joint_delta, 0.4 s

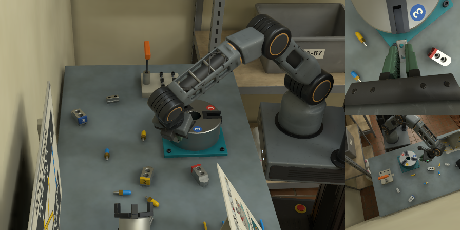R joints -37 37 77 -15 93 151, 457 237 112, -19 -47 -86, -93 37 0, 14. Torso joints 442. Base. Camera 469 1470 1162, 0 -78 -63, -100 -4 5

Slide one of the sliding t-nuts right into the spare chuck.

R500515503491505510486 B500500500
